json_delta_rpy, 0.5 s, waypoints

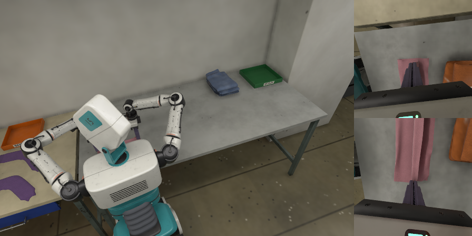R 420 -143 856, -9 0 -100, 98 -18 -9, 2. L 443 130 856, -9 1 -100, 100 -3 -9, 2. Base. Camera -654 -53 1936, 70 -25 -67, -40 -91 -8

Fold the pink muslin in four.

{"right": {"position": {"x": 17.7, "y": -1.9, "z": -19.8}, "rotation": {"roll": -0.1, "pitch": -0.2, "yaw": 0.0}, "grip": 0.04}, "left": {"position": {"x": 18.4, "y": -1.4, "z": -20.3}, "rotation": {"roll": 0.1, "pitch": -0.2, "yaw": 0.0}, "grip": 0.00}, "base": {"forward": 0.2, "left": 0.0, "turn_left": 0.0}}
